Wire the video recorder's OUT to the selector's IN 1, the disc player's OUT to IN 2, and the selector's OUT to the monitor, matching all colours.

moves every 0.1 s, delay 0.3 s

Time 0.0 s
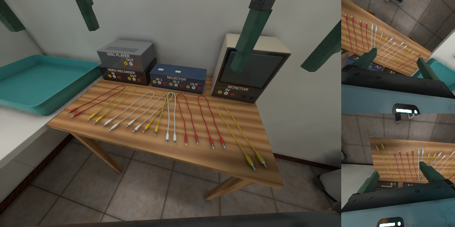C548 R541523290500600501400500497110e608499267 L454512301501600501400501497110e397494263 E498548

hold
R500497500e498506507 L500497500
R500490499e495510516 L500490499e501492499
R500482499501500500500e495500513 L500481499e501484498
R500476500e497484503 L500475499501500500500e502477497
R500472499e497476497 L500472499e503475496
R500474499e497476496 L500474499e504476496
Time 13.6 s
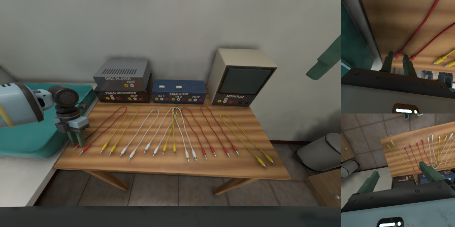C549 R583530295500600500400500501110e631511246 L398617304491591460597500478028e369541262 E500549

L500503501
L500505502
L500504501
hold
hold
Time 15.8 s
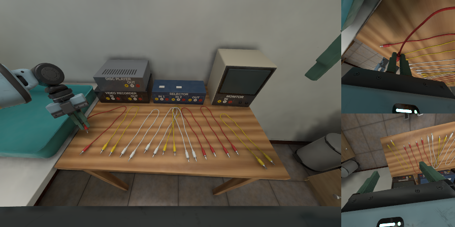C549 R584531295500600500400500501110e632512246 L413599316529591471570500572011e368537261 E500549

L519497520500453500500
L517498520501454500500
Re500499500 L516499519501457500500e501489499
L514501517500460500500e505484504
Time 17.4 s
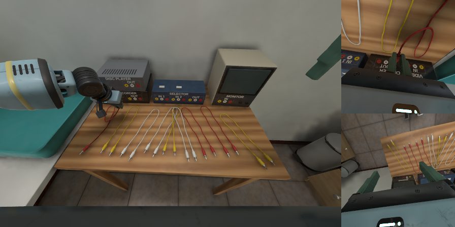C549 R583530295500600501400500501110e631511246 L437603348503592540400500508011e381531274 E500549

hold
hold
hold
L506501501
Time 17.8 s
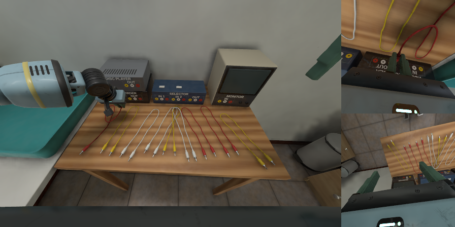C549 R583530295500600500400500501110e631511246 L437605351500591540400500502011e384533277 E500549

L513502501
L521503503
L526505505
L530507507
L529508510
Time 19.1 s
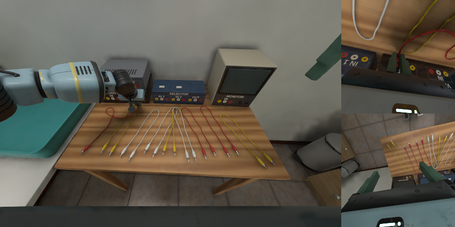C549 R583530295500600500400500501110e631512246 L456611360500592540400500502011e402537288 E500549

hold
L499499503
L499499505
L500500505
L500500504
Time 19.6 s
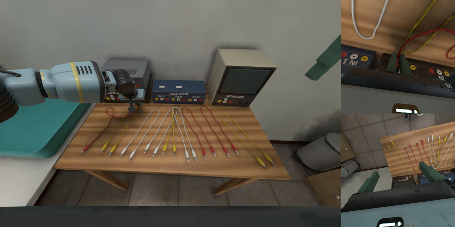C549 R584530295500600500400500501110e631512246 L456611361501592540400500502011e402537288 E500549

L500500504
L500500505
L499500507501499500500
L499500507
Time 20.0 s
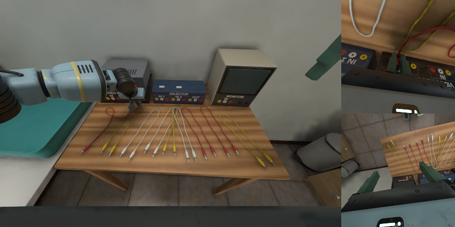C549 R584530295500600500400500501110e631512246 L455611363501592540400500502011e403538289 E500549

L499500506
hold
hold
L499500507502500500500
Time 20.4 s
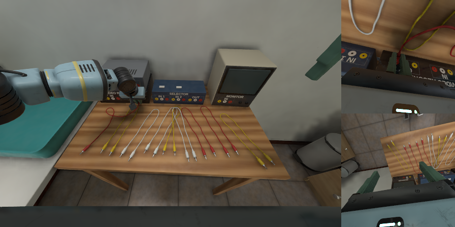C549 R584530295500600501400500501110e631512246 L456611365501592540400500502011e404538290 E500549

L499500511504500500500
L499501513507499500500
L499501515508499500500
L499501513507500500500
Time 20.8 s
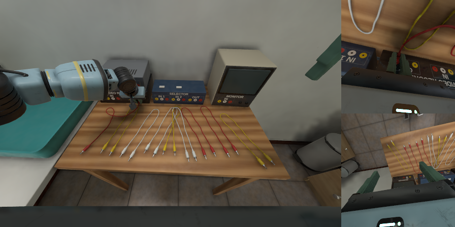C549 R584530295500600501400500501110e631512247 L456611366501591541400500502011e404539290 E500549

L499501513
L499500512500500500500
L499499512497500500500e509499504
L499499512498500499500e507499503
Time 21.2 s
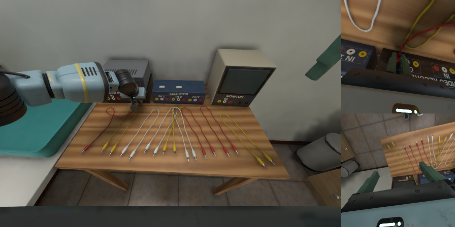C549 R584530295500600501400500501110e632512247 L456611367501589546400500502011e404539290 E500549

L499499511
hold
hold
L499499507503499500500
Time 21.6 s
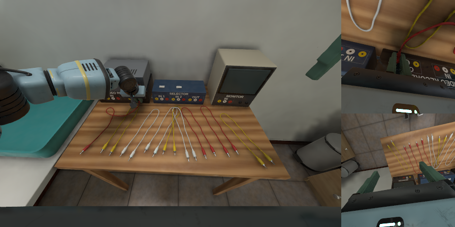C549 R584530295500600501400500501110e631512247 L456611367501592540400500502011e406539291 E500549

L499499504502499500500
L499499501
L500499499
L500499498501500500500
hold
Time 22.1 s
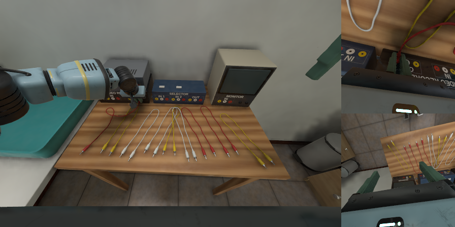C549 R583530295500600501400500501110e631511246 L456611367501592540400500502011e406538290 E500549

hold
L500499498500500500511
hold
hold
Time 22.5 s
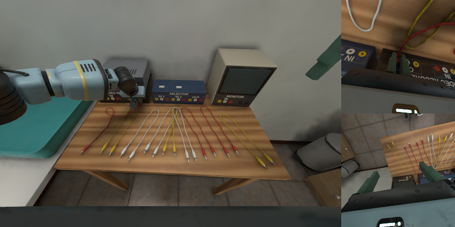C549 R583530295500600500400500501110e631511246 L456611366501591541400500502011e405538290 E500549

hold
L500497500
L499490498
L498480496
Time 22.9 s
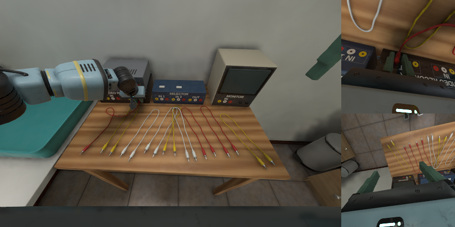C549 R584530295500600500400500501110e631511246 L456610366501591541400500502022e405538290 E500549

L497472494e492484495
L496471494e493482495
L495477494
L496485496
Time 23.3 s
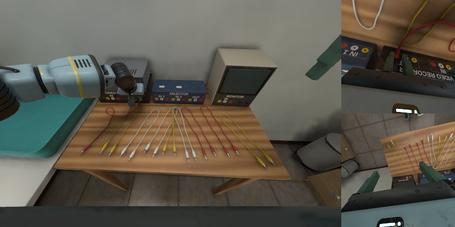C549 R584530295500600500400500501110e631511246 L455602364501591542400500502022e402534288 E500549

hold
L500499500
hold
hold
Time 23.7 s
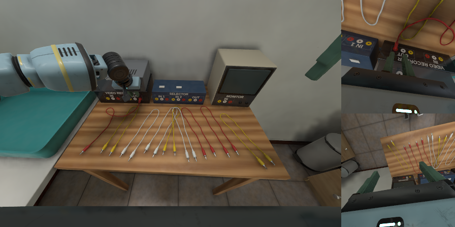C549 R584530295500600500400500501110e632512246 L453596363501591541400500502022e400530287 E500549

L499491495500503500507
L497482488500508500500
L492477480500520500500
L488480473500533500500e464496476
L485485471500540500500e462502473
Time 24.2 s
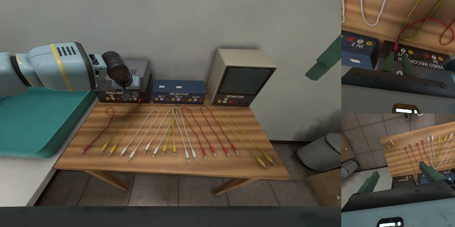C549 R584530295500600500400500501110e631512246 L453595362502591541400500503029e399529286 E500549

L485492472500542500500e467508475
L484497473500542500500
L484500474500543500500
L483502473500543500500
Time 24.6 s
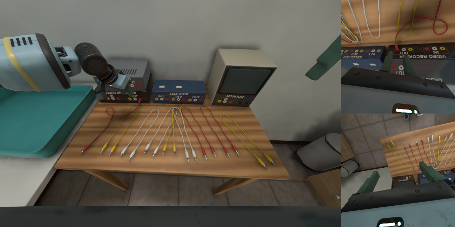C549 R584530295500600500400500501110e632511246 L448586350521591536414500551029e381529274 E500549

L482503473500544501500
L481504472500545501500
L480506471500547500500
L478507471500547500500e497506497
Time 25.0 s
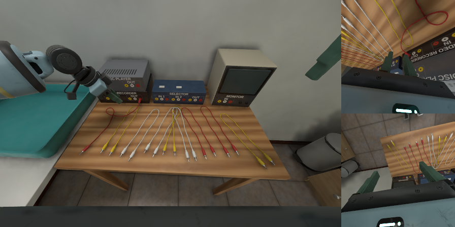C549 R584530295500600500400500501110e632512246 L442586340537591519454500589029e374534268 E500549

L478508471500547501500e499503499
L478509471500547501500e500503500
L476511471500547500500e501503502
L475511472500547500500
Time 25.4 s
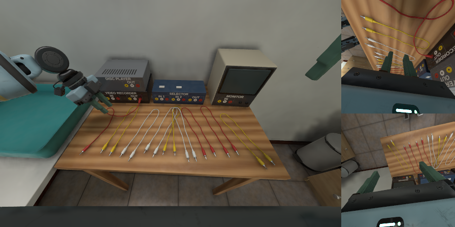C549 R583530295500600501400500501110e632512246 L432589326540591489528499596029e372538265 E500549

L475513472500547501500
L475514473500547501500
L475516474500546500500
L477519476500543500500e494503492
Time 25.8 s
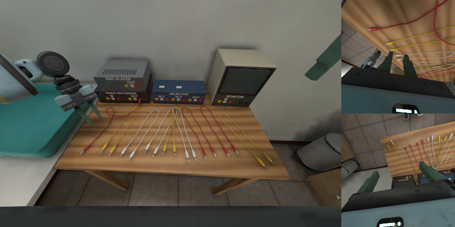C549 R584531295500600500400500501110e632512246 L421593314523591466583499555029e371540265 E500549

L480520480500537500500e494502492
L485520485500527500500
L491519491499517500500
L496514496500509500500
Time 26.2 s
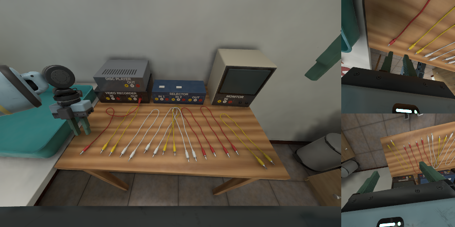C549 R584531295500600500400500501110e632512246 L412600304500592460600500500029e369542262 E500549

L498507499
L499502500500500500500
L500500500
hold
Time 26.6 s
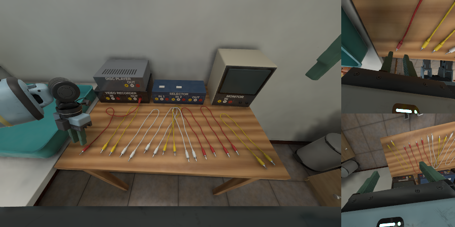C549 R584530295500600500400500501110e632511246 L408607300488591461596500471029e368544260 E500549

hold
L500503499500502500500
L500507499500505500500
L501514498500507500500
L501519498500507500500
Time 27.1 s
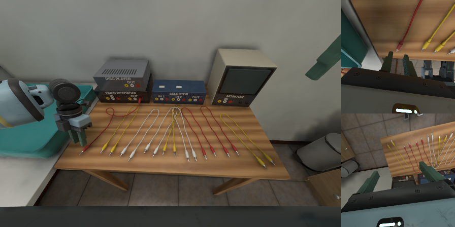C549 R583530295500600500400500501110e631511246 L407608300488591461596500471029e368544260 E500549

L500519498500505500500
L500517499500503500500
L500513500
L500509500
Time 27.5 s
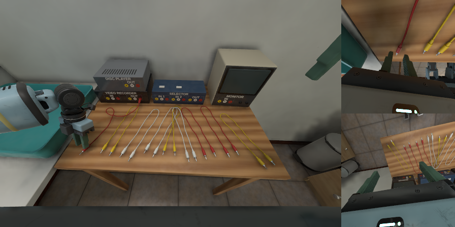C549 R583530295500600500400500501110e631511246 L407613299485591462593500463029e368546261 E500549

L500505500
L500502500
hold
hold
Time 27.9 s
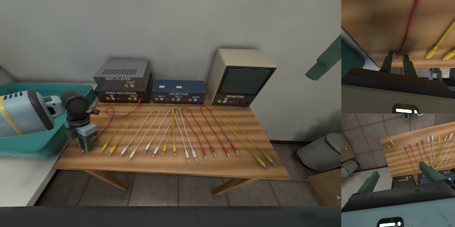C549 R584530295500600500400500501110e631511246 L408619299484591462592500460029e369548262 E500549

L500502500500500500472
hold
hold
hold
hold
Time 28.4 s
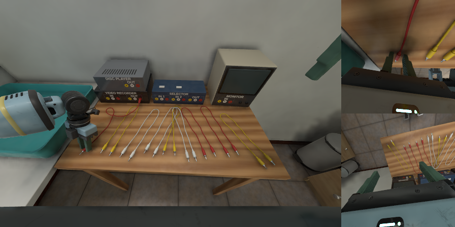C549 R583530295500600500400500501110e631512246 L408619299484591463592500460012e369548262 E500549

hold
L501496500500498500500
L502485501500496500500e499493499
L510473506500487500500e501489502
L522465512500472500500e506487509
L532467517500461500500e508490511
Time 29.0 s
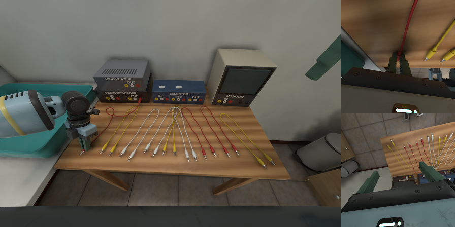C549 R584530295500600500400500501110e631512246 L408618299484591462592500461010e369548262 E500549

L536474520500455500500e507493509
L538482521500452500500e506496507
L538487522500451500500e505497506
L538489523500451500500e502497502
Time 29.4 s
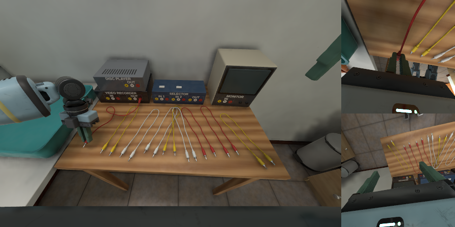C549 R584530295500600500400500501110e631512246 L418604304502592460600500505010e372543266 E500549

L537492523500451500500e501498501
L537493523500451499500e500497500
L536495523500451499500e501496501
L534497523500453500500e503494503
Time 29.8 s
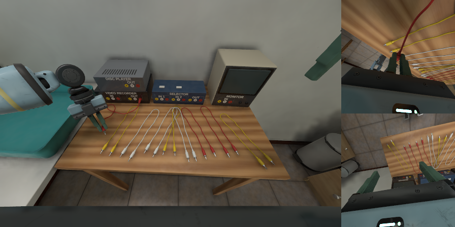C549 R584531295500600500400500501110e632512246 L434599314528591471571500570010e374542268 E500549

L532498522500455500500e506490506
L529499521500457500500e509488509
L527500519500460500500e511490511
L525500518500462500500e516489514
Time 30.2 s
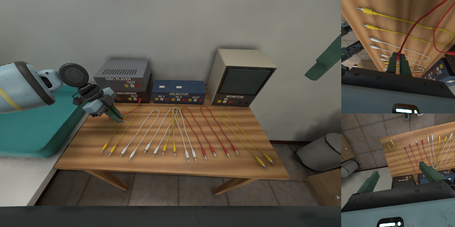C549 R583531295500600501400500501110e632512246 L450597324540591496509500600010e375540270 E500549

L524501518500462500500
L524501519500462499500
L523506519500462500500
L524504522500460500500e533507524
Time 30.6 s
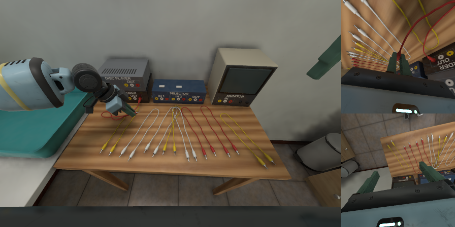C549 R583531295500600501400500501110e632511246 L461597332535591520452500588010e382535276 E500549

L524507523500457500500e540513526
L523511525500459499500e545511525
L521511527501465499500
L514513523500476500500
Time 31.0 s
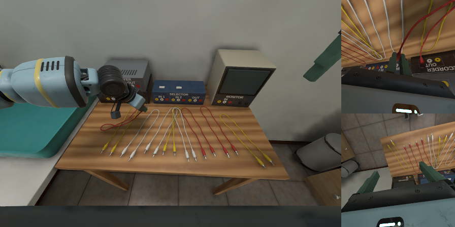C549 R584531295500600500400500501110e632512246 L470599340522591534416500554010e392535283 E500549

L507512518500487500500
L502508511500494500500
hold
hold
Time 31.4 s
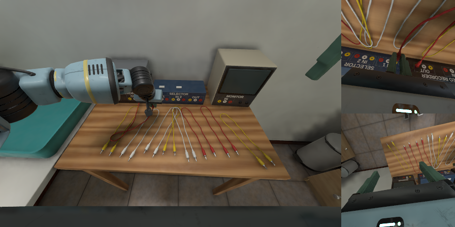C549 R583530295500600500400500501110e631511246 L479603351502591541400500504010e412540292 E500549

hold
L506501501
L514503502
L524506504500501500500
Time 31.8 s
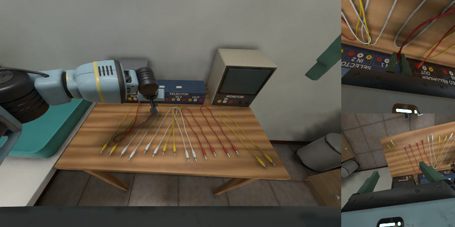C549 R583530295500600500400500501110e631512246 L479605353500591541400500501010e413540293 E500549

L529508506500502500500e528505506
L526510510e528506505
L520510513e524509503
L511508513e518507502
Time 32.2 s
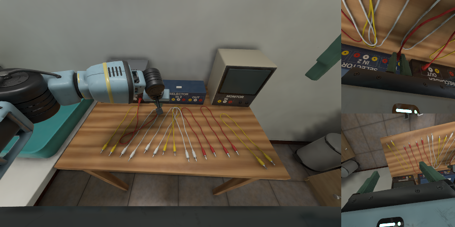C549 R584530295500600500400500501110e632512246 L487607354501591541400500502010e419542294 E500549

L505504512
L501502507
hold
hold
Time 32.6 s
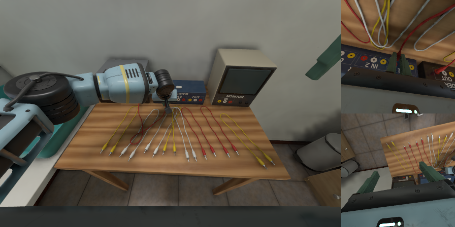C549 R583530295500600501400500501110e631511246 L494611360501591541400500503010e430545296 E500549

hold
hold
hold
hold
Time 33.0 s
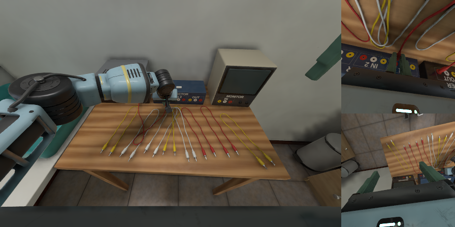C549 R583530295500600500400500501110e631512246 L494611360501591541400500503010e431545296 E500549

L501499502
L502499504
L502500505
L500500505
L500500504
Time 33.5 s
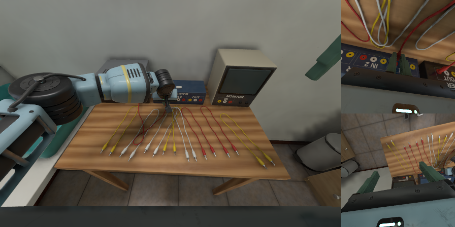C549 R584530295500600500400500501110e632512246 L494610361501591541400500503010e432545296 E500549

L500500504
L500500505
L500499507
hold
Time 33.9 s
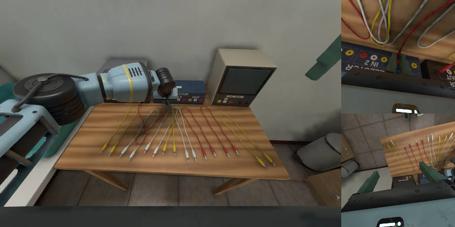C549 R584530295500600500400500501110e632512246 L495610363501591541400500503010e433546296 E500549

hold
hold
L500500505502501500500
L500500508503501500500
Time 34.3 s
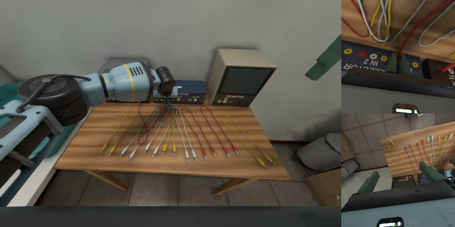C549 R584530295500600500400500501110e632512246 L495611364501592540400500503010e434546296 E500549

L500501510505500499500
L501501512507500499500
L501501511506500500500
L500500510
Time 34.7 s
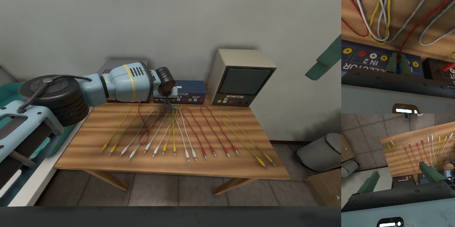C549 R584530295500600501400500501110e632512246 L495611366501591542400500504010e434547296 E500549

L500500510500500500500
L500499510497500499500
L500499510498500499500
hold
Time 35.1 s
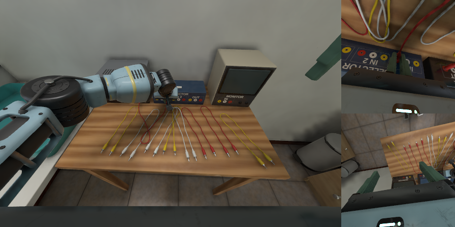C549 R584530295500600501400500501110e632512247 L495611367501590544400499504010e435547297 E500549

hold
L500499506502500500500
L500499503
L500499501501500499500
L500499499
